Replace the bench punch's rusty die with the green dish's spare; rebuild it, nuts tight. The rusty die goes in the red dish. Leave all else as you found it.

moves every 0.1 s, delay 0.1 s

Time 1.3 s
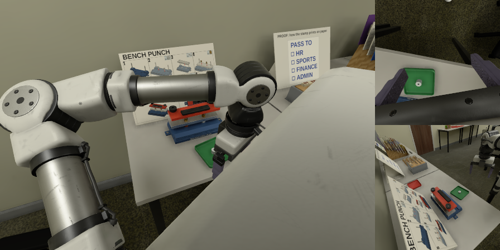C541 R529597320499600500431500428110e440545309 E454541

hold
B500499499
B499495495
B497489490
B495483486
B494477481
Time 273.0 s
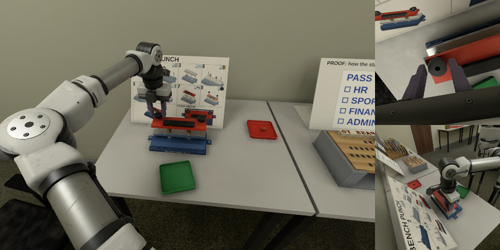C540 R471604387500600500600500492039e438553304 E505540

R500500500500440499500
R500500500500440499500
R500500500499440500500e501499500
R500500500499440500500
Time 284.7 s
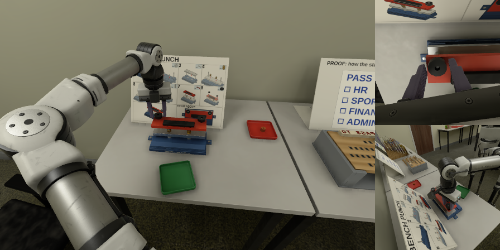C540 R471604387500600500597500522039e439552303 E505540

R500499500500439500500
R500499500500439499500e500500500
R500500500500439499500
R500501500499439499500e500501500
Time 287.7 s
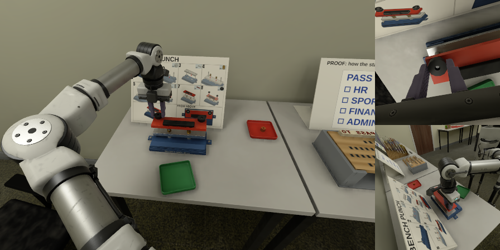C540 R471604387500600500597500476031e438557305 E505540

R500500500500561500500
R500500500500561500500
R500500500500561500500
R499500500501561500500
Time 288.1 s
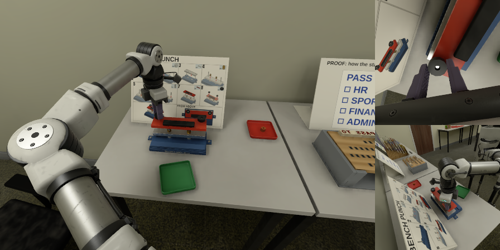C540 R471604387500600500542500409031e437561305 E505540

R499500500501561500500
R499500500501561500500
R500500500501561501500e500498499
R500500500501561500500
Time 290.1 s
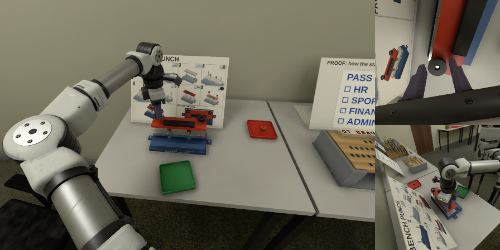C540 R471603387500600500544500410039e438558305 E505540

R500500500500439499500
R500500500500439500500
R500500500499439500500
R500500500499439500500
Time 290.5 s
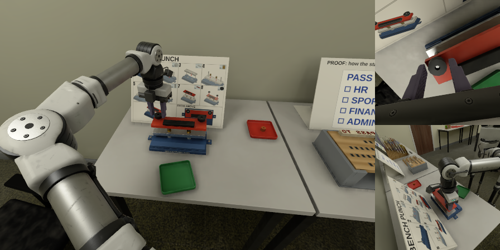C540 R471603387500600500598500478039e438554304 E505540

R500500500500439500500
R500500500500439500500
R500499500500439499500
R500499500500439500500e500497499
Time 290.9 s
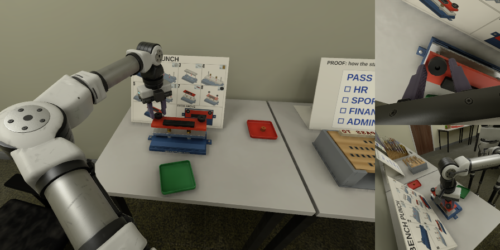C540 R471603387500600500578500563039e439550303 E505540

R500500500500439500500
R500501500500439500500e500501501
R500500500500439500500e500502501
R500500500500439499500
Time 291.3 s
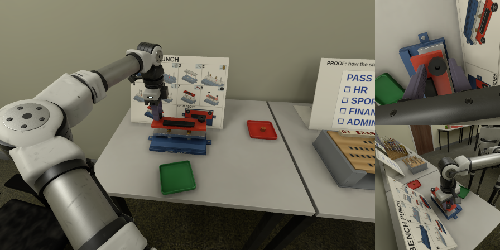C540 R471604387500600500500500600039e440549303 E505540

R500500500500443499478
R500500500499463500500
R500500500499486500500
R500500500500497500500
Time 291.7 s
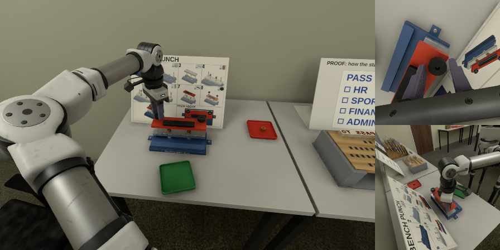C540 R471604387500600500439500579039e440547303 E505540

hold
hold
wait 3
R500499500500523500500
R500499500500545500500
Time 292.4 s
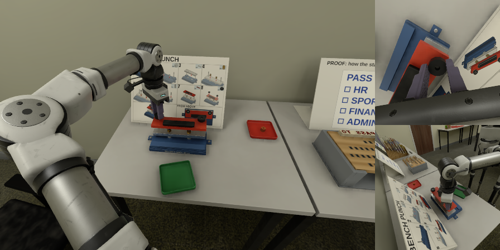C540 R471604387500600500438500578030e440546302 E505540

R500499500501554500500
R500499500501554500500
R500499500501555500500
R500499500501555500500
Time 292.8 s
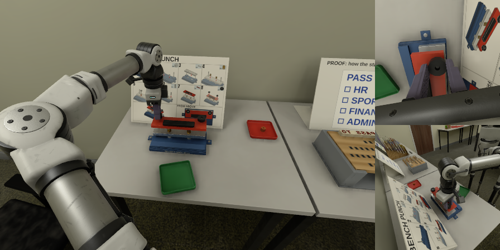C540 R471604387500600500504500600030e439550303 E505540

R500499500501555500500
R500499500501555500500
R500499500501555500500
R500500500501554500500
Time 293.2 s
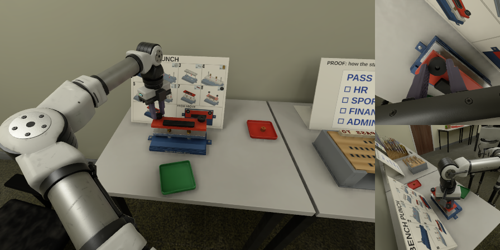C540 R471604387500600499575501566030e438554304 E505540

R500500500501554500500
R500500500501555500500
R500500500501555499500
R500500500500555500500
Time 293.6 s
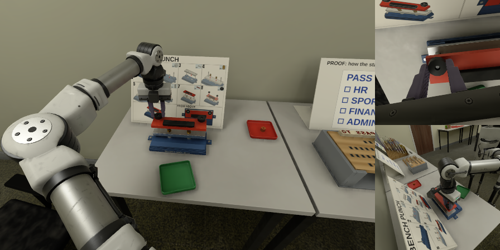C540 R471604387499600500600501492030e438557305 E505540

R500500500500555500500
R500500500500555500500
R500500500500555500500
R499500500500553500500
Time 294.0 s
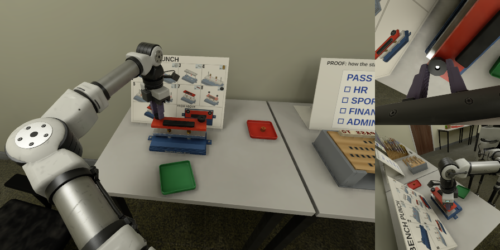C540 R471604387500600500563500423030e437560305 E505540

R499500500500543500500
R499500500500533500500
R500500500500528500500
R500500500500527500500
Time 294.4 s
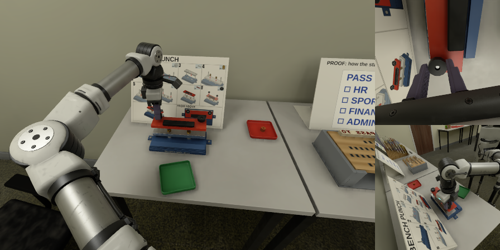C540 R471604387500600500504500400030e437562306 E505540

R499500500500527500500
R499500500501528500500
R500500500501528500500
R501499500500528501500
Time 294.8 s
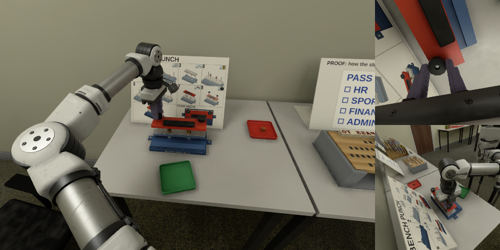C540 R471604387500600500465500406029e437563306 E505540

R501499499500528501500e501491498
R500499499500526500500
R500500500500500500500e500500500
hold
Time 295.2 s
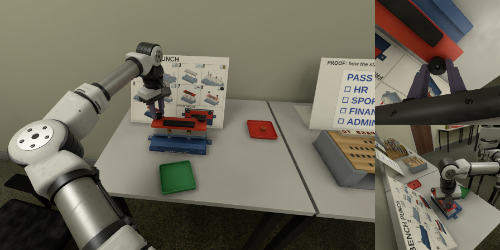C540 R471604387500600500433500426029e437561305 E505540

hold
hold
hold
R500500500500499500515
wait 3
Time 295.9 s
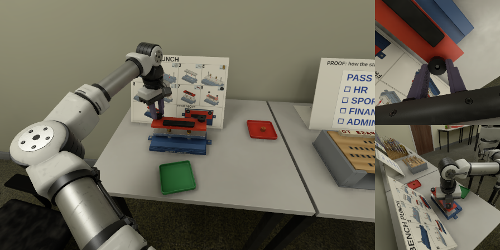C540 R471604387500600500439500421029e437562306 E505540

hold
hold
hold
R500494500
R500484500500500500540
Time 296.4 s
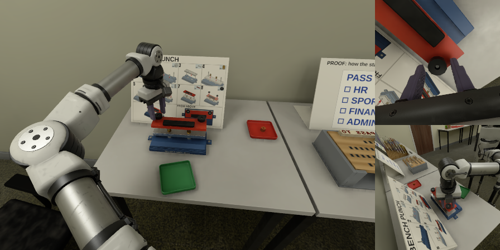C540 R471604387500600500439500421044e437562306 E505540

R502472494500497500540
R504463485500494500540
R506461474500491500538
R509463464500489500500
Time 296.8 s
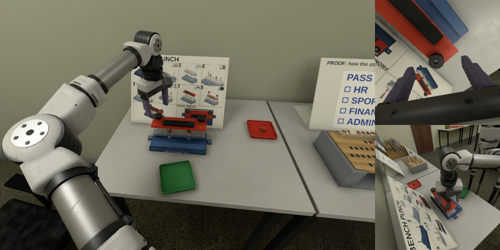C540 R472593384500600500443500418087e437557304 E505540

R509470459499489500500
R509477459499490499500
R508485468499493499500
R505491478499496500500
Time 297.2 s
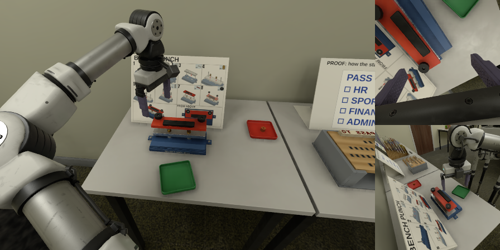C540 R476580369500600501456500410110e433549294 E505540

R503496488499498500500
R501499495
hold
hold
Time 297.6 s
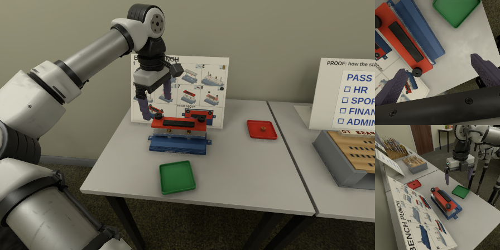C540 R478578362500600500460500409110e431547291 E505540

hold
hold
hold
hold
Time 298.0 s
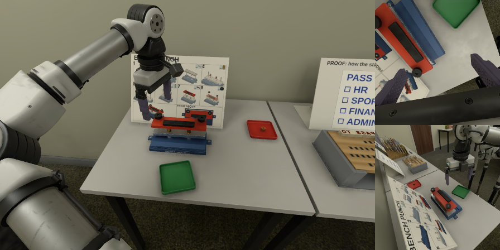C540 R477578362500600500460500409110e431548291 E505540

hold
hold
hold
hold
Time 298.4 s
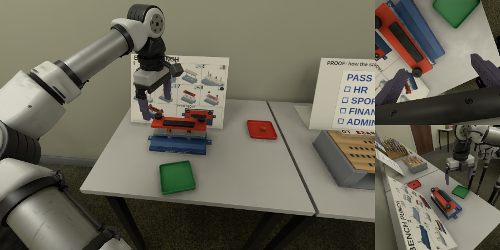C540 R478578362500600500459500409110e431548291 E505540

done
